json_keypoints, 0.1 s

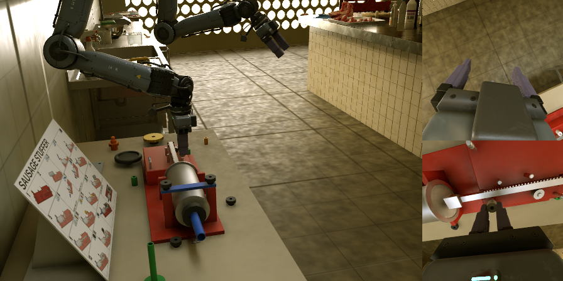R 241 -230 114, 0 0 -100, -50 87 0, 20. L 466 275 347, 64 6 -77, -3 -99 -10, 94. Base. Camera 750 -1401 643, -31 88 -37, 95 32 -4
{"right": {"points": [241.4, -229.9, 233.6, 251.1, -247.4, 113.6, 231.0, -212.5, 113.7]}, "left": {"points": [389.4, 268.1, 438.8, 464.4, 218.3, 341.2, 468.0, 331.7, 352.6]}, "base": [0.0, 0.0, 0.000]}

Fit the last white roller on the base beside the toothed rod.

{"right": {"points": [242.2, -229.1, 231.6, 248.9, -241.8, 111.6, 234.2, -216.4, 111.7]}, "left": {"points": [389.4, 268.1, 438.9, 464.5, 218.2, 341.3, 468.0, 331.6, 352.6]}, "base": [0.0, 0.1, 0.000]}
